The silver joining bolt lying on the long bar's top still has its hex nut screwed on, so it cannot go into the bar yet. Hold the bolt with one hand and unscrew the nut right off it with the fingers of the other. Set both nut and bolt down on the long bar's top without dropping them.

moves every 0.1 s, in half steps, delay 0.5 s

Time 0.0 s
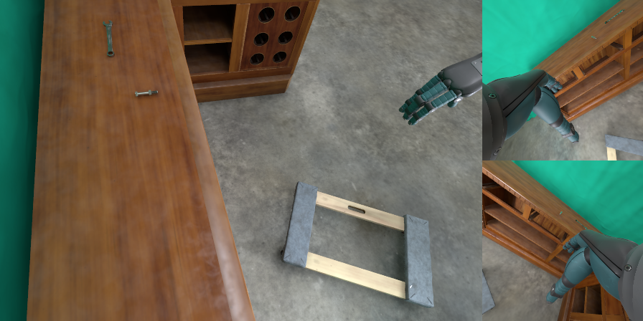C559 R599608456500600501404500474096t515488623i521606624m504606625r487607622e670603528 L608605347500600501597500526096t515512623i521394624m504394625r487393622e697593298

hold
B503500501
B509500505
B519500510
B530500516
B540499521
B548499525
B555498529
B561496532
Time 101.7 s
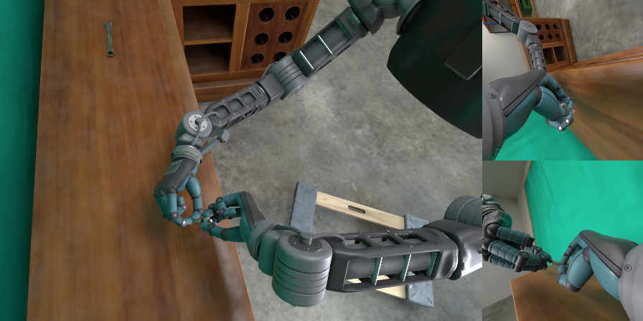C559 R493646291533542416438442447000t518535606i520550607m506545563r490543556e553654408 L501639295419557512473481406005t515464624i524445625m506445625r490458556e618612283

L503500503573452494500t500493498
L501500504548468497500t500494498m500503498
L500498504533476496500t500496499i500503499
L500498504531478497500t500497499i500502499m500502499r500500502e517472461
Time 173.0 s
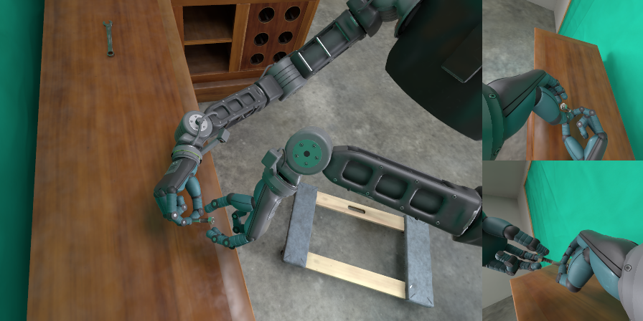C559 R493646292533542416438442447000t517535606i520550607m506545563r490543556e552655409 L503637294418556512478450584030t515476625i524431625m506431625r490460566e620592278

L500500500504496500500t500495499i500502500m500502499
L500500500504496500500t501491497i499503499m500504498r500500498
L500500500t501490497r500500497
L500500500504498499500t500495499i499502499m500503499
L499500498504496499500i500503499m500503499r500500497
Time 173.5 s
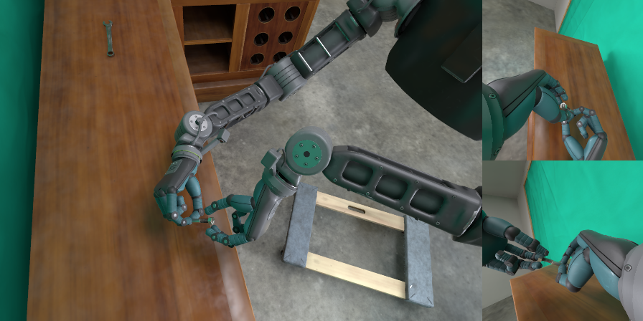C559 R493646292533542416438442447000t518535606i520550607m506545563r490543556e552655409 L503637294418557512478450584017t515469625i524437625m506437626r490460566e620592278

L499500498510492498500t500494498r500500497
L500500500528480496500t500492497i500504499m500504498
L500498500551466494500i499503499r500500497
L499498498573450490500t500491497i499504499m500505498
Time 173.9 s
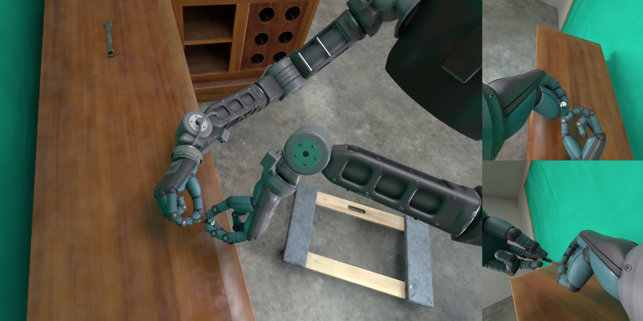C559 R493646291533542416438442447000t518535606i520550607m506545563r490543556e552655409 L502637294418556512476448582007t515463624i523441625m506442625r490460564e620592278

L499498496588440488500t501490497i499505499m500506498r500499497
L501500497596436487500t501489496i499506498
L501500497596434487500t501488496r500499498
L501500497596434487500m499506497r500499499
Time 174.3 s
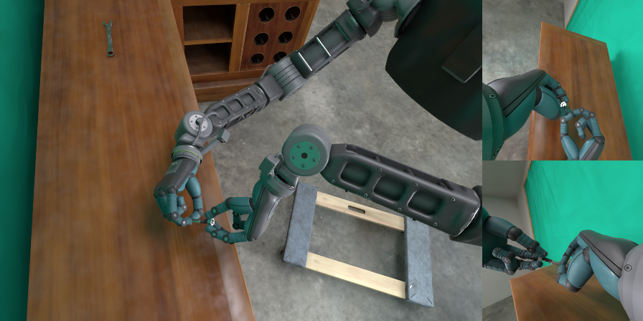C559 R493646291533542416438442447000t518535606i520550607m506545563r490543556e552655409 L502637294418556512470441575006t515463624i524442625m506442625r490460561e619593279

L502502499596436487500r500499499
L502502499596436487500r500499499
L502502499596436487500
L502500499596434487500
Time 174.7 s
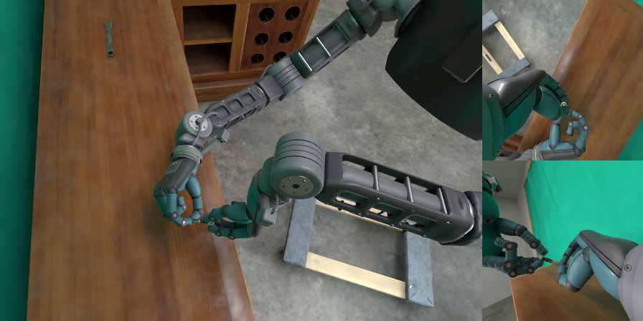C559 R493646292533542416438442447000t518535606i520550607m506545563r490543556e552655409 L502637294418556512446417514005t515463624i524442625m506443625r490459557e616597283

L503502501596434487500
L503500501596434489500
L503502501596434489500
L503500503596434489500e567602485
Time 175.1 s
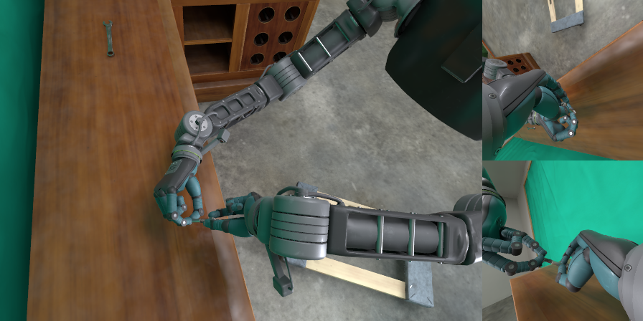C559 R493646291533542416438442447000t518535606i520550607m506545563r490543556e552655409 L503637294418557512453446430004t516462624i524443625m505443624r490457556e617606283

L503500503595434490500
L503500503595434490500
L504500505588440490500
L502498506564456495500
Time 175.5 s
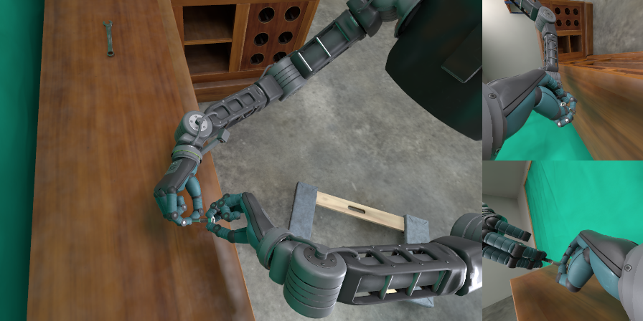C559 R493646292533542416438442447000t518535606i520550607m506545563r490543556e552655409 L503638294419557512493510401004t516462624i524443624m505443624r490457556e627623277

L502496506542470499500t499488496m501505498
L500496504532478499500
L500498504529480498500
L501496508529480498500
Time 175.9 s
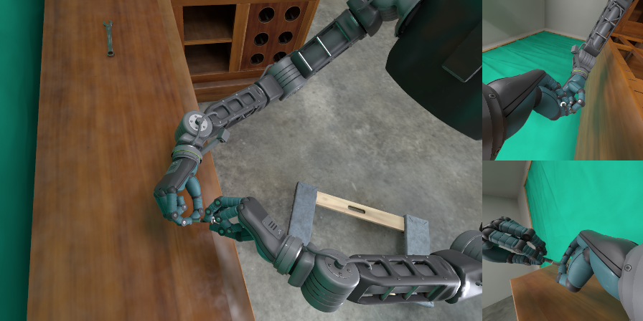C559 R493646292533542416438442447000t518535606i520550607m506545563r490543556e552655409 L503638295419557512533561428004t516462624i524443624m505443624r490457556e636636276

L502496506529480498500e500396444
L502496499537476495500
L502500499547470493500
L502502499550464492500t501489497
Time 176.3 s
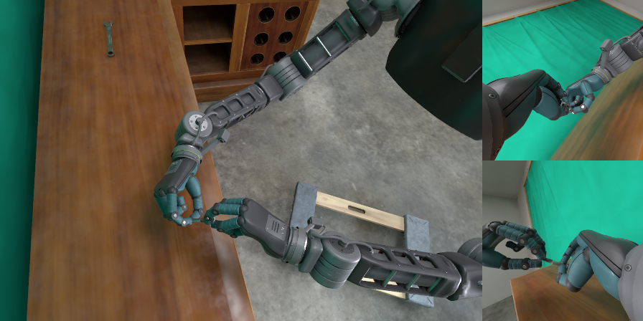C559 R493646292533542416438442447000t518535606i520550607m506545563r490543556e552655409 L503638295418556512551580469005t515462624i524443624m506443625r490457556e643638272

L501502502559460491500
L499498503573450490500e475490512
L499500503587440487500t501490497i499504499m499504499
L500500504592434484500t501492497i499503499
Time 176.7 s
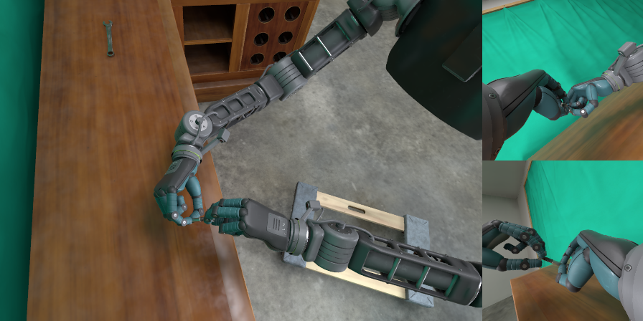C559 R493645291533542415438442447000t518535606i520550607m506545563r490543556e552655409 L503637295418556513556583497005t514462624i524443624m506442625r490457556e642619263

L499500503597434485500t501493497e454522543
L499500503597434485500t500495498i499502499m500503498
L498498501595434486500i499503499m500504498
L500500500595434486500t500492498i499504499m500505498
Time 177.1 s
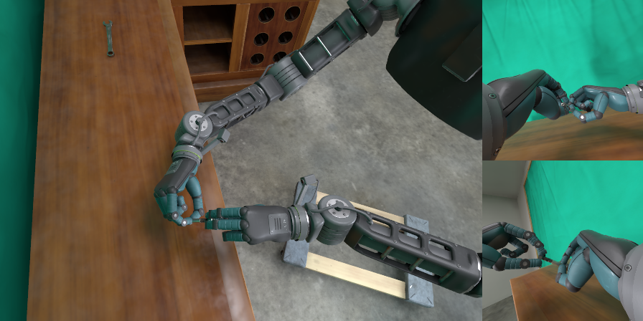C559 R493646291533542416438442447000t518535606i520550607m506545563r490543556e552655409 L503637295418556513555572542005t515462624i524443624m507442625r490457556e639617264

L499498498595434486500t501489496i499506498m500506497e448504560
L499498498595434486500
L499498498595434486500
L501502497595434486500t500490497e460472541
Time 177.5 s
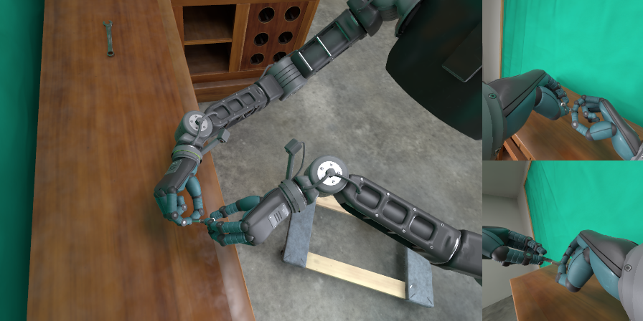C559 R493646291533542416438442447000t518535606i520550607m506545563r490543556e552655409 L503637295418556512522511597005t515462624i524442625m506442625r490457556e628622275

L502500499589438488500t500489497m500506498e471456519
L500496496571448490500
L501494497555460492500e479504542
L499498498548466492500t500491497i499504499m500504499e473524570
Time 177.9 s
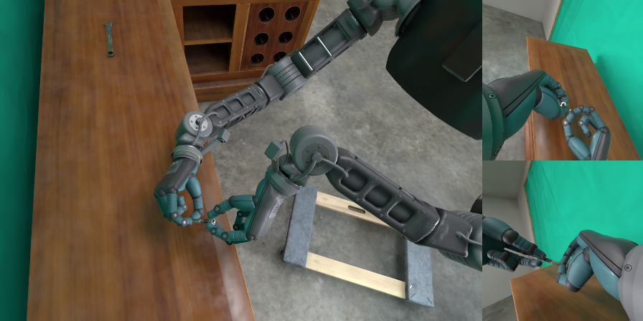C559 R493646291533542416438442447000t518535606i520550607m506545563r490543556e552655409 L502637295418556513476447581004t515462624i524443625m506443625r490457556e618623288

L502504499543472495500t500493498i499503499m501503499e474526572
L501504497525482497500t500495498m501502499
Lt499497499i499502499r500500501
Lt499497499m500501499r500500502
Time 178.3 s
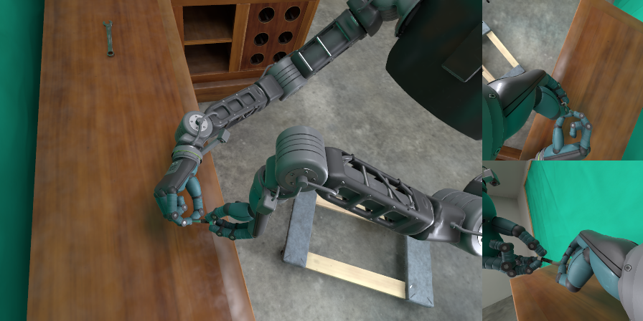C559 R493646291533542415438442447000t518535606i520550607m506545563r490543556e552655409 L502637294418556512448418525004t515462624i524443625m506443625r490457556e612618293

Lt500496499i500501500m500502499r500501503
Lt500497499m500501500r500501501
L502500499497502499500t500499500i500501500m500501500r500500499
L502500499496502500500t500502500i500499500m500499500r500499498
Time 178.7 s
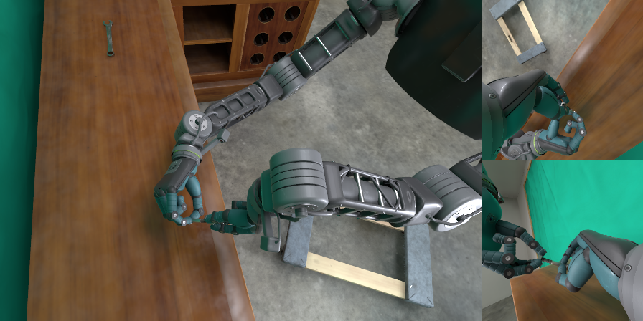C559 R493646292533542416438442447000t518535606i520550607m506545563r490543556e552655409 L503637295418556513443418496005t515463624i524443625m506443626r490457556e609621302

L500500500496504500500t500504500i500496500m500496500
L500500500496504501500t500507500i500493500m500492500r500500501
L500500500496502501500t501512500i500489500m500488500r500502505e503500490
L500500500490506502500t501508500i500492500m500492500r500501505e507500485
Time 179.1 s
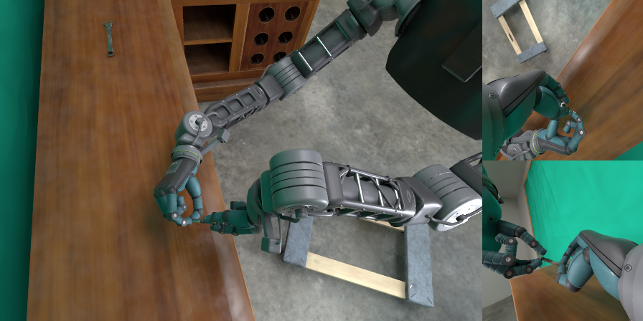C559 R493646292533542416438442447000t518535606i520550607m506545563r490543556e552655409 L502637295418556512443418496007t515464624i524442625m506442626r490458558e609621302

L498498501472520504500i500496500r500501506e512498470
L499496503450536508500r500501505e520498452
L501498502429550510500e530494437
L501502502416558510500
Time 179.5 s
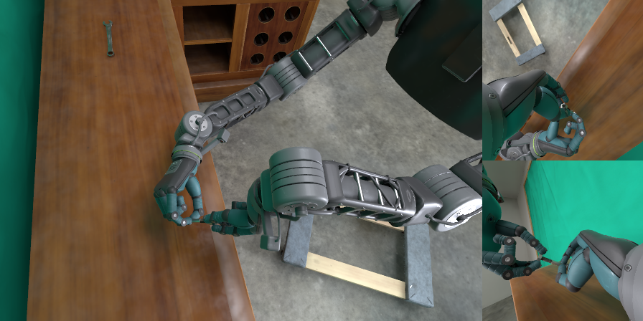C559 R493646292533542416438442447000t518535606i520550607m506545563r490543556e552655409 L503637295418556512443418500018t514470625i524437625m506437626r490457557e610621302

L501504502408564511500r500500501
L500504504406566512500
L501500504404566513500
L501500502404566513500
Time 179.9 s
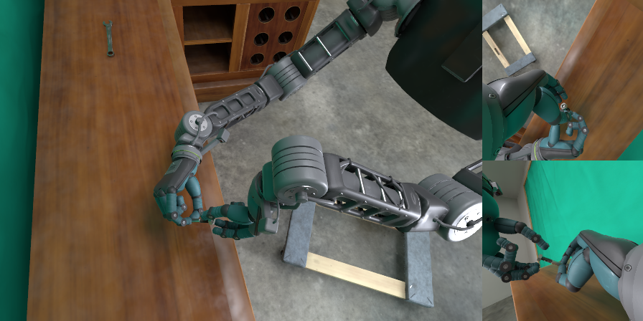C559 R493646292533542416438442447000t518535606i520550607m506545563r490543556e552655409 L502637295418556512447418522030t515476625i524431625m506430626r490459564e612621296

L501500502405566514500e553492437
L501502502405566514500
L503500501405566514500
L503500501406566512500e548476452
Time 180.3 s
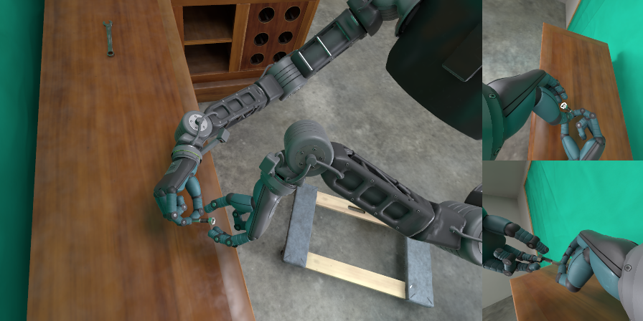C559 R493646292533542416438442447000t518535606i520550607m506545563r490543556e552655409 L502637295418557512477449583030t515476625i524431625m506430626r490460566e619622285

L500498500407566514500
L499498498407566514500e539476466
L500498500407566514500
L501496502411564514500e531538492
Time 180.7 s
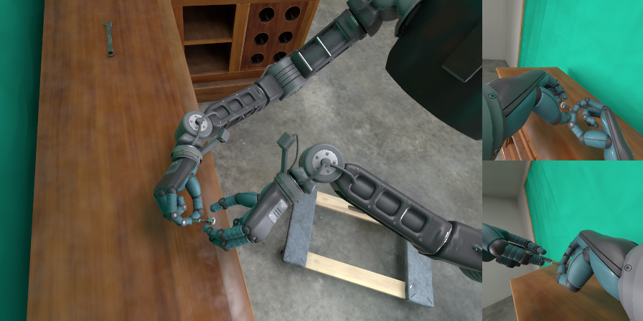C559 R493646292533542416438442447000t518535606i520550607m506545563r490543556e552655409 L503637295418557511529523593030t515476625i524431625m506430626r490460566e632621271

L499498498425552511500e526580514
L500502494441540507500
L497498493449534506500e502600551
L499504492445536508500e487580552
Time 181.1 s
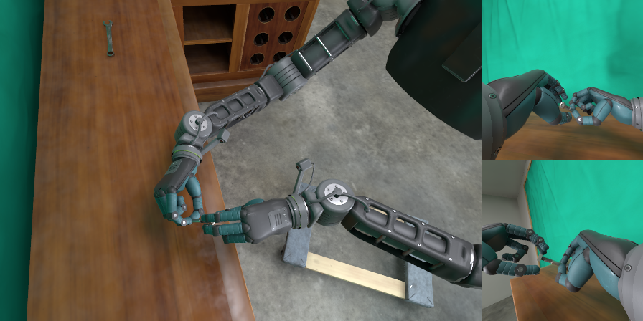C559 R493646292533542416438442447000t518535606i520550607m506545563r490543556e552655409 L503638296418557511556573538030t515476625i524431625m506430626r490460566e640616264

L500502494431548509500e469534542
L501498497417558512500
L499496496409564513500
L497498499406566512500
